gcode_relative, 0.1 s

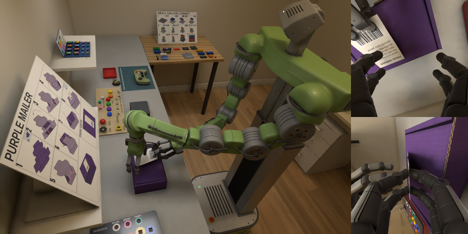R 537 -20 898, 91 -1 -42, -42 0 -91, 0, tips 19 -6 145, 18 4 146, -18 5 146, -18 -6 146. L 630 30 922, 0 4 -100, 42 91 3, 95, tips 18 55 147, 18 -55 147, -18 -55 147, -18 55 147. Base. Camera 697 627 1767, -25 -69 -68, -96 25 11

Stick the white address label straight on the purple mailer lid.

T1 G91 G1 X-0.6 Y0.5 Z-2.3 A-0.2 B2.7 C-0.1 S0.0
T2 G91 G1 X-0.1 Y0.2 Z-4.0 A0.0 B0.0 C0.0 S95.1
